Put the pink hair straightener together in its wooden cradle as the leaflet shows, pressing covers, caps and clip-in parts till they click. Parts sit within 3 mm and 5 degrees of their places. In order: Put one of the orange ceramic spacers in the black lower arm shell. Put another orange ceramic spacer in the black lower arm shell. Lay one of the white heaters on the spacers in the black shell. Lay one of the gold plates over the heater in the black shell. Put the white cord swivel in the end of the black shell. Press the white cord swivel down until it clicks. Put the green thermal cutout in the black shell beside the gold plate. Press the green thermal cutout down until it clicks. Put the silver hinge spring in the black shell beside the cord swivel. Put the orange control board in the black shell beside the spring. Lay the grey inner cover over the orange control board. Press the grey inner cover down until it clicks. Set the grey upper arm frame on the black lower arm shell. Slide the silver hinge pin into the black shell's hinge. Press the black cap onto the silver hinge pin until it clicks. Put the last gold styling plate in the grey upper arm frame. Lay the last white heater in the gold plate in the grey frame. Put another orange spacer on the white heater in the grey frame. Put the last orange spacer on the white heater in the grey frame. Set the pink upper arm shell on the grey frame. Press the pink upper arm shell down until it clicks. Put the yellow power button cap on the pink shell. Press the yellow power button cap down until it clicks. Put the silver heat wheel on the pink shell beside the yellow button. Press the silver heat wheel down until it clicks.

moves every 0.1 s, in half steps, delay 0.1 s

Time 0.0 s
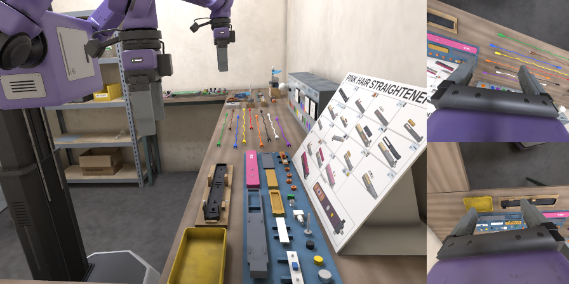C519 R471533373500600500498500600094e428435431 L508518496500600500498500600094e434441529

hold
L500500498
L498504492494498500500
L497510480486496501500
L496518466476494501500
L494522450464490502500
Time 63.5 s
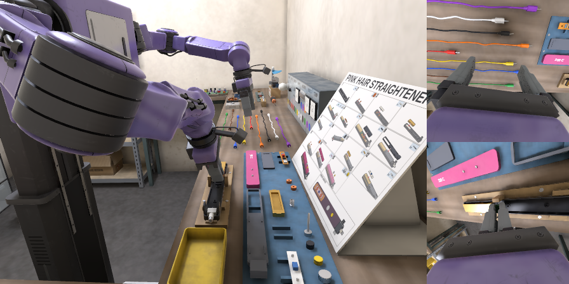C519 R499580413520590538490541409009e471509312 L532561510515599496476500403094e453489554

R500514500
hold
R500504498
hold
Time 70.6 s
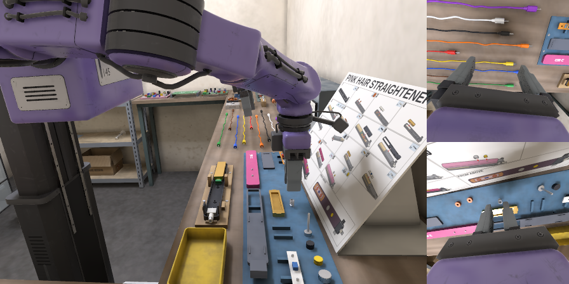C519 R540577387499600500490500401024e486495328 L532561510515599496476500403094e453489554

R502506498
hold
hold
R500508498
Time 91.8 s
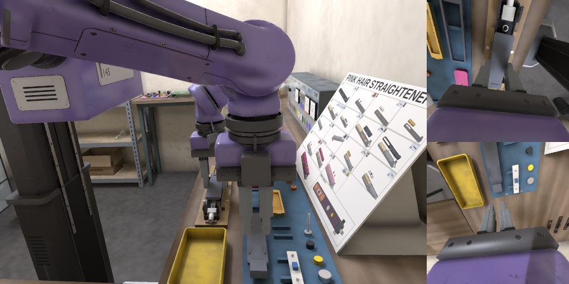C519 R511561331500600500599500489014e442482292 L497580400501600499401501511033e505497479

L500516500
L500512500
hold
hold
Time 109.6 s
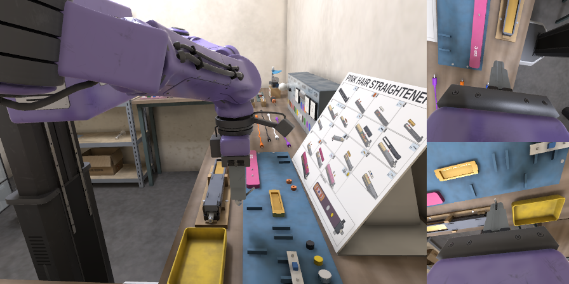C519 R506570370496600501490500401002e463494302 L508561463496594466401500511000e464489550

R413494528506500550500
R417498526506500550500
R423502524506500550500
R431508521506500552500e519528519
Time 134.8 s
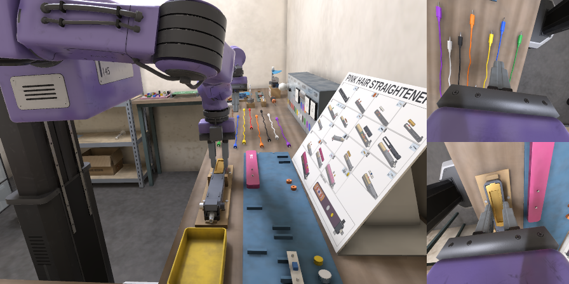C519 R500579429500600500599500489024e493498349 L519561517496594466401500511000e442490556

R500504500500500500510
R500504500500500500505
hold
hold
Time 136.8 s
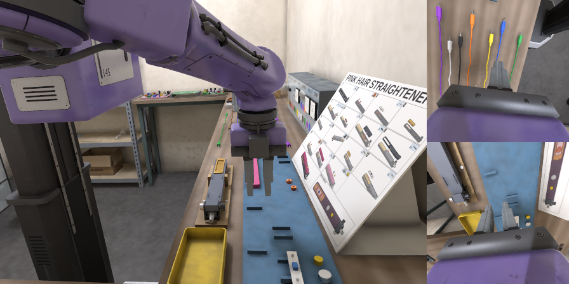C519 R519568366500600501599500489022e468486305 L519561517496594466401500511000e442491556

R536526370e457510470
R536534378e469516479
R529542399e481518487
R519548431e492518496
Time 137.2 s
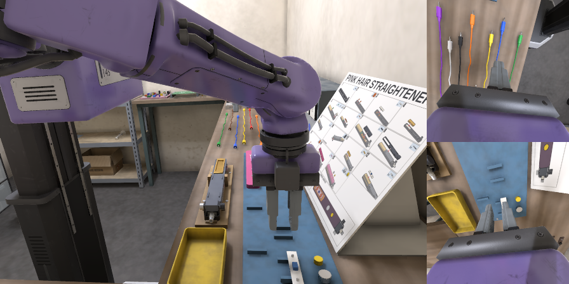C519 R525572345500600501599500488022e461487300 L519561517496594466401500511000e442491556

R510544460e500516500
Re504510502
hold
hold
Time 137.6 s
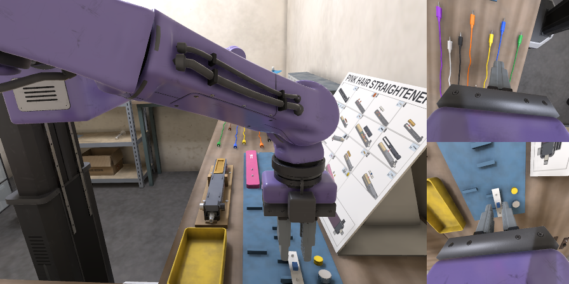C519 R527579338500600500599500489022e460490299 L519561517496594466401500511000e442491556

hold
R500506498
R502512496
R500522496498502500500
R500528498
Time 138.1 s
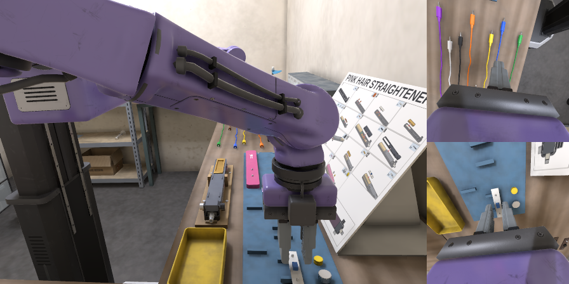C519 R527580337500600500599500488022e460490300 L519561517496594466401500511000e442491556

R500524500
R500516502500500500500
hold
hold
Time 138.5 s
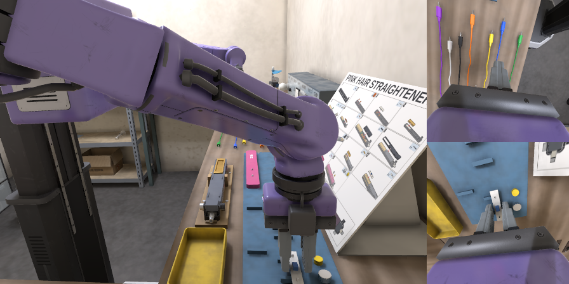C519 R527584337500600500599500488022e461492300 L519561517496594466401500511000e442491556

hold
R500500498500500500478
hold
hold
R500500500
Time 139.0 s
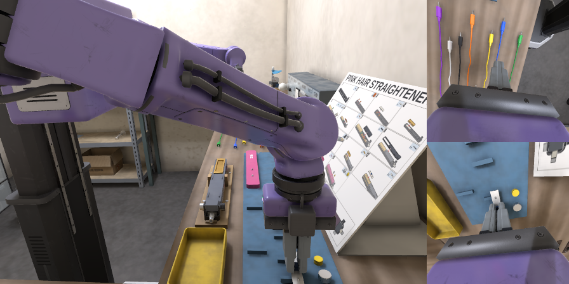C519 R527584337500600500599500488007e461492300 L519561517496594466401500511000e442491556

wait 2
R493474524500500496500
R486450551502500490500
R476438585503500488500
R469444609503500488500e502488500
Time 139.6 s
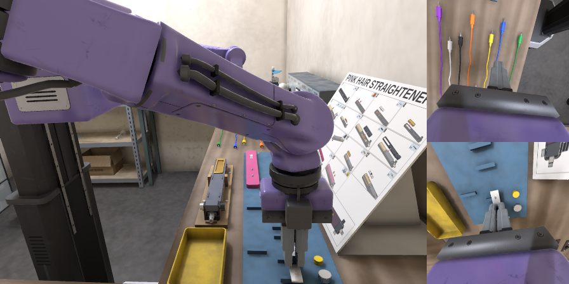C519 R527581340502600500599498488007e461490300 L519561517496594466401500511000e442491556

R464456622500500490500e520492511
R462464628500500490500e531496519
R462472630502500492500
R460476632502500492500
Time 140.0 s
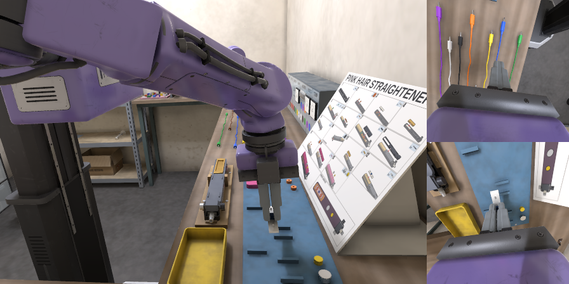C519 R521573359509600500599491488007e462489301 L519561517496594466401500511000e442491556

R460480632502498492500
R460482632502498492500
R460484632502500492500
R460488634502500492500e571508575
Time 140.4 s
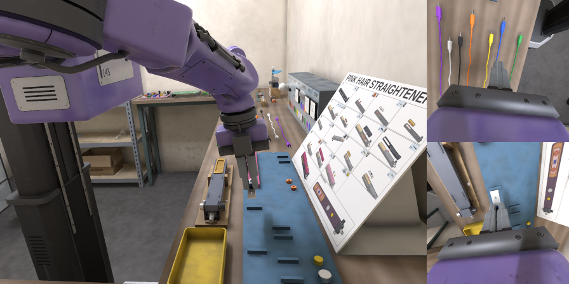C519 R515569380514599501598487488007e472488308 L519561517496594466401500511000e442491556

R460490634502500492500e570510587
R460492634502500490500e568514595 Le500500500
R460496634502500490500
R460502632502500490500
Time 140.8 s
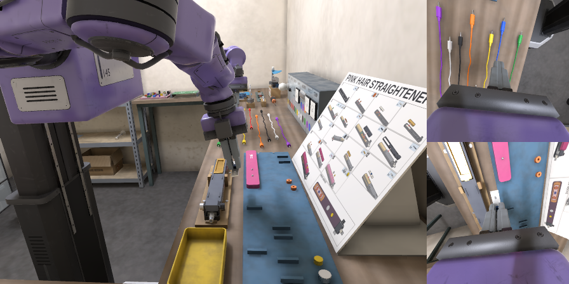C519 R508567402518598502598482488007e483489322 L519561517496594466401500511000e442491556

R462512626503500488500
R467522615503500488500
R476536583503498488500
R486544549502498490500
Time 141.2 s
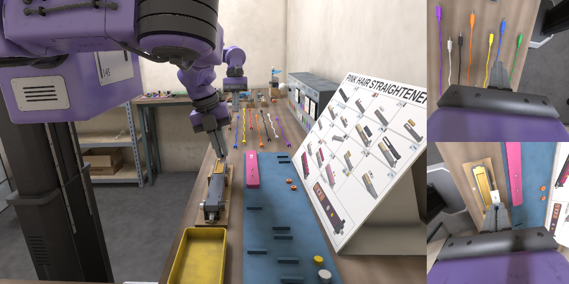C519 R502569423524597502596476487007e492492341 L519561517496594466401500511000e442491556

R493536520
R498522506
hold
hold
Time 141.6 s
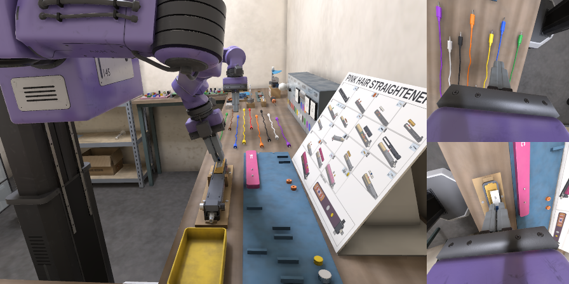C519 R500574429528596503595472488007e493495348 L519561517496594466401500511000e442491556

hold
hold
hold
R498502498
R498506498
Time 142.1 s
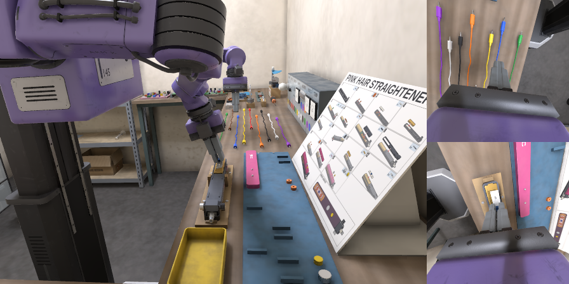C519 R500575429528596504595472488007e493495348 L519561517496594466401500511000e442491556

R498508500
R498508500
R500508500500500502500
R498506498500498506500
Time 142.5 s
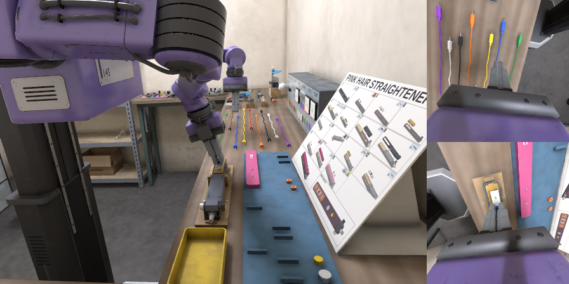C519 R500576429528596504595472488007e493496348 L519561517496594466401500511000e442491556

R498504496499498512500
R496502496499498516500
R496502494499500520500
R498504496497500522500
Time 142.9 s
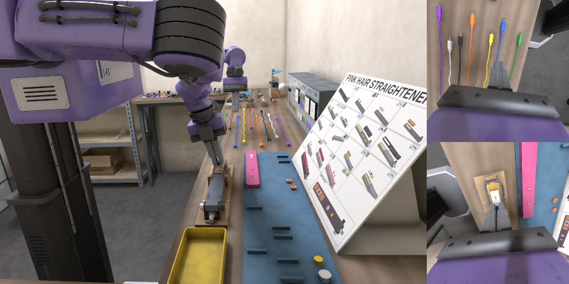C519 R499577429522598503597479489007e493497347 L519561517496594466401500511000e442491556

R500504498497500526500
R500504500495498530500
R500506500495498530500
R504504502497500522500
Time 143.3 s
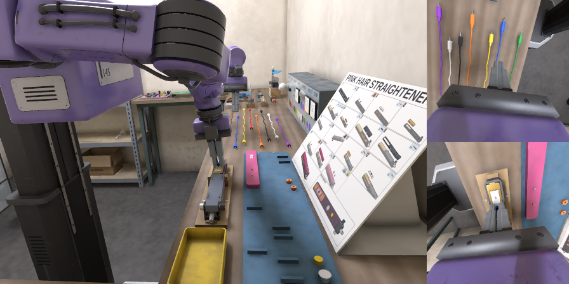C519 R499578429507600501599493490007e493498347 L519561517496594466401500511000e442491556

R506504504
R506502504
hold
R500500500
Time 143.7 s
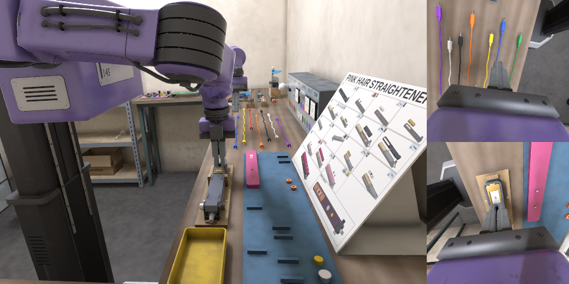C519 R500578429500600500599500489007e493499349 L519561517496594466401500511000e442491556

R498502498
hold
R498504498
hold
hold
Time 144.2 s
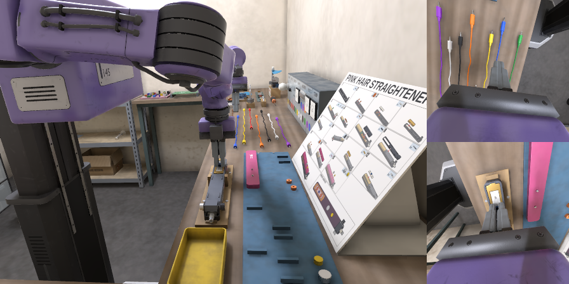C519 R500578429500600500599500490007e493499349 L519561517496594466401500511000e442491556

R498502498500500500510
R498502498500500500506
hold
R500502500
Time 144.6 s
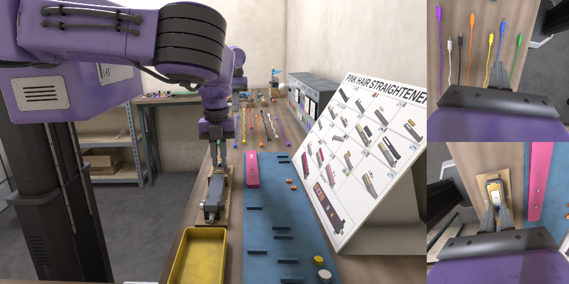C519 R500579429500600500599500490013e493499349 L519561517496594466401500511000e442491556

R508486494
R523456487
R551440472500500500515e497470472
R582450456
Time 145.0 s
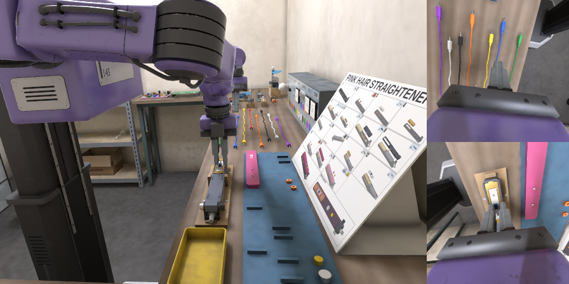C519 R502575428500600500599500490013e493498348 L519561517496594466401500511000e442491556

R607474441
R621496434
R625508432
R625518432
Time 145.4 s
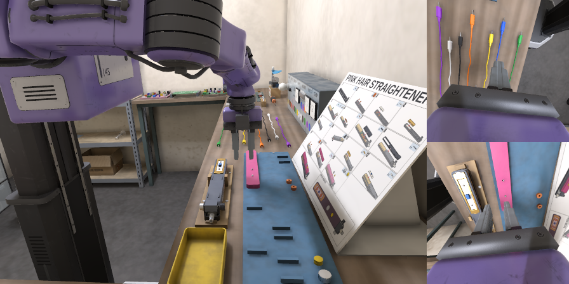C519 R519571419500600500599500490028e492494343 L519561517496594466401500511000e442491556

R621526434
R615534437
R595542448
R566548463
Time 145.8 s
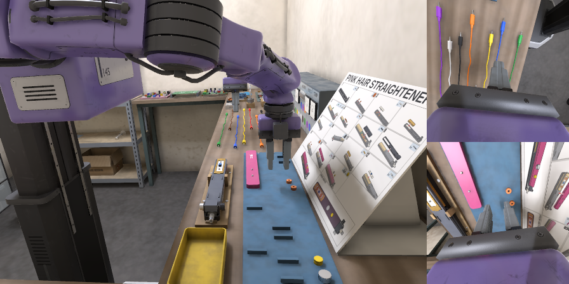C519 R538575408499600500599501490028e492495342 L519561517496594466401500511000e442491556

R537544478
R516530491
hold
hold
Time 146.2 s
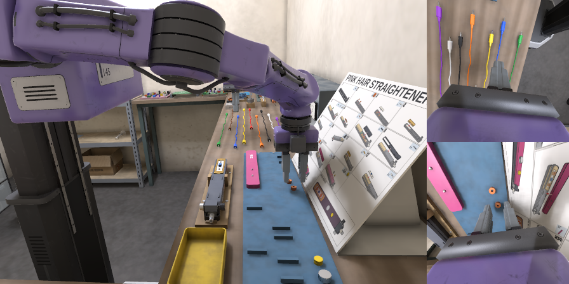C519 R545581405500600500599500490028e492499345 L519561517496594466401500511000e442491556

hold
hold
R498504498
R496512496
R496522496
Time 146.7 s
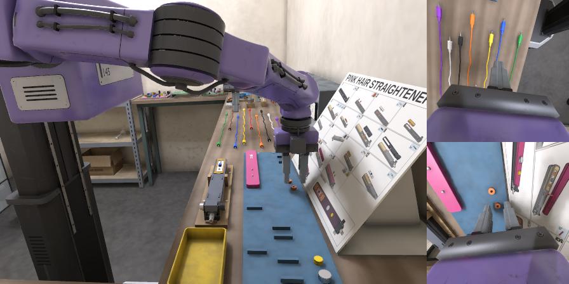C519 R545582405500600500599500490028e492500345 L519561517496594466401500511000e442491556

R498528498
R500524500
R500516500
R500508500
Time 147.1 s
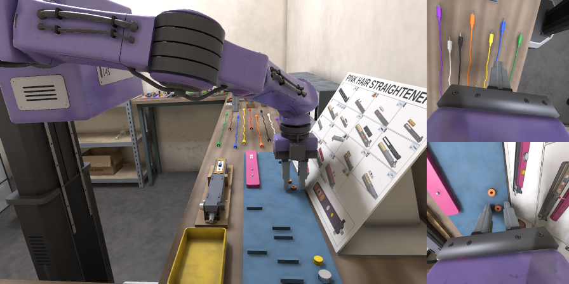C519 R545586404500600500599500490028e492502346 L519561517496594466401500511000e442491556

hold
hold
R500500500500500500472
hold
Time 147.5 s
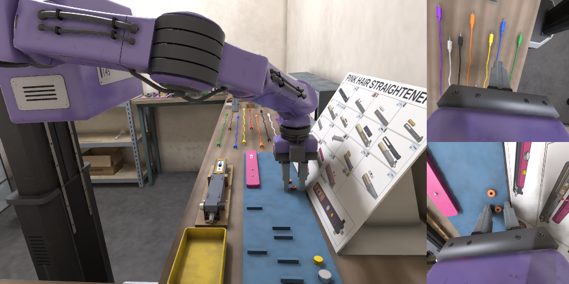C519 R545587404500600500599500490019e492502346 L519561517496594466401500511000e442491556

hold
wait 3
R480470507
R457442518
R426430531
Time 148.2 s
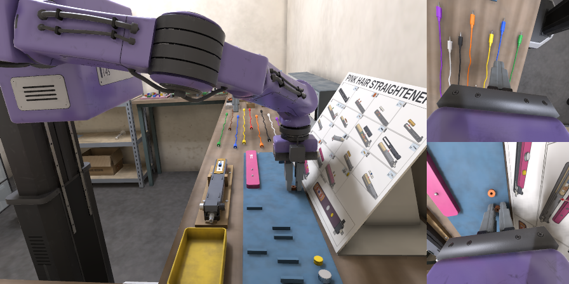C519 R544586405500600500599500490013e492502346 L519561517496594466401500511000e442491556

R402436539e494468464
R384448545
R378458548
R376466550
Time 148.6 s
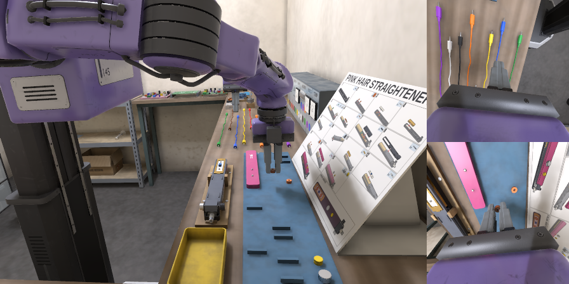C519 R530575410501600500599499490013e491496340 L519561517496594466401500511000e442491556

R373476552
R378486550
R386500547
R416518534
